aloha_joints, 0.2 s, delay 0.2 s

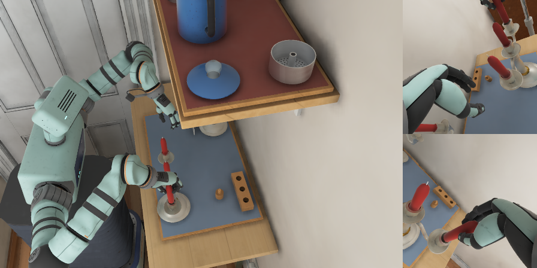R joints 148 92 -100 115 130 -88 68, 473 -237 318, 0 2 -100, 98 19 0, 13, tips 12 26 104, 20 52 105, 6 52 105. L joints 116 58 -54 106 126 -101 72, 470 37 313, -1 0 -100, -78 63 1, 33, tips 12 -17 104, 20 -62 105, 5 -62 105. Torso joints 167. Base. Camera 566 -798 1273, 1 63 -78, 100 -5 -3
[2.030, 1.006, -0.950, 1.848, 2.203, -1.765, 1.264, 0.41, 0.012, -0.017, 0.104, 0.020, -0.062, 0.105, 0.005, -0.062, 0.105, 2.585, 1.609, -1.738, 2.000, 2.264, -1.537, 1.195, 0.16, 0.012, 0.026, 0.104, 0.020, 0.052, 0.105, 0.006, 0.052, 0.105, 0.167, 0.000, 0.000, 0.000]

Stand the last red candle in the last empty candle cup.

[2.031, 1.005, -0.950, 1.848, 2.203, -1.765, 1.264, 0.41, 0.013, -0.017, 0.104, 0.020, -0.062, 0.105, 0.005, -0.062, 0.105, 2.556, 1.625, -1.742, 2.042, 2.221, -1.497, 1.203, 0.00, 0.014, 0.037, 0.101, 0.019, 0.046, 0.103, 0.005, 0.047, 0.103, 0.167, 0.000, 0.000, 0.000]
